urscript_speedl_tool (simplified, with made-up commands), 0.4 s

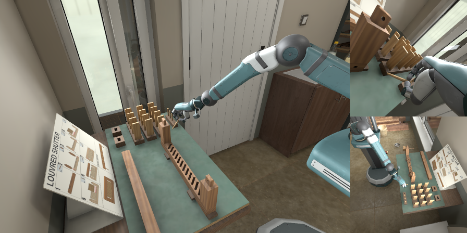R -10 553 840, -23 96 17, -82 -29 50, 0, tips 18 35 106, 19 55 108, 6 44 67. Base. Camera 649, -3 53 85, 100 5 0

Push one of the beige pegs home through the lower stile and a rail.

speedl(in_tool([0.025, -0.041, 0.005, 0.10, 0.41, 0.56]), a=5)
rq_move(255)
set_thumb([0.000, 0.000, 0.000])
set_index([0.000, 0.000, 0.000])
set_middle([0.000, 0.000, 0.000])
set_base([0.000, 0.000, 0.000])
